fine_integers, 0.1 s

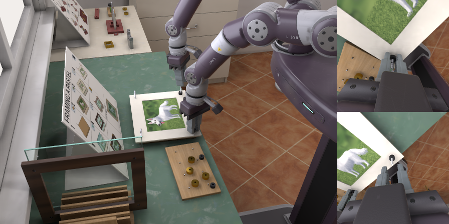R 361 -408 94, -10 8 -99, -59 -80 0, 23. L 374 -178 43, 0 -1 -100, -91 -42 0, 15. Base. Camera 651 644 792, -17 -77 -62, -98 21 1
36077,-40770,9373,-29390,9681,1908,2318,37440,-17815,4349,26401,-16967,70,1470,0,0,0

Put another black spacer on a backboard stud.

36153,-40802,9312,-29375,9683,1948,2318,37422,-17798,4124,26401,-16967,55,0,-7,1,1
